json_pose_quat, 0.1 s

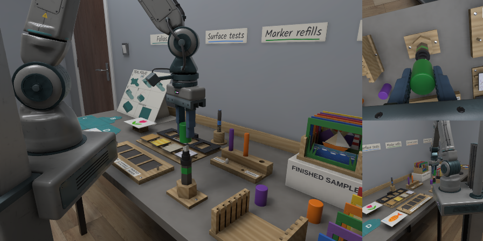R 116 -351 201, 0 0 -100, 73 69 0, 31. Base. Camera -502 -449 422, 94 17 -29, 17 -99 -2
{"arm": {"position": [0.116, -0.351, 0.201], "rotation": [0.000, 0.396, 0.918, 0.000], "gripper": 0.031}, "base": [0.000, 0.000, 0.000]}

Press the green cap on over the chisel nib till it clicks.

{"arm": {"position": [0.116, -0.351, 0.200], "gripper": 0.021}}
